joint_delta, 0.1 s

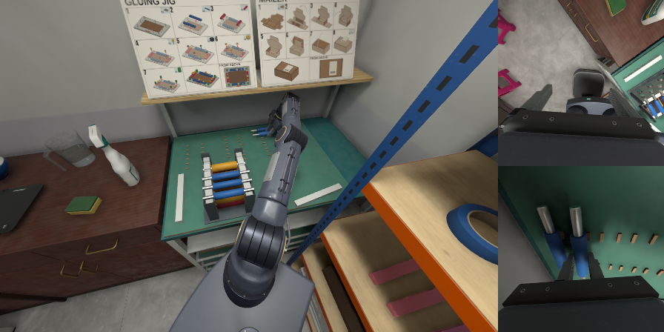R joints 76 57 29 20 -9 84 63, 332 -791 38, 39 10 -92, -69 69 -22, 25. L joints -27 25 0 49 -19 114 20, 458 145 392, 0 0 -100, 0 -100 0, 110. Torso joints 477. Base. Head -58 49. Camera 14 -69 638, 35 -56 -76, -85 -53 0

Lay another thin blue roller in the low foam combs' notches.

R514475508537511489501489 L500500500500500500500500 B500500500 E501499
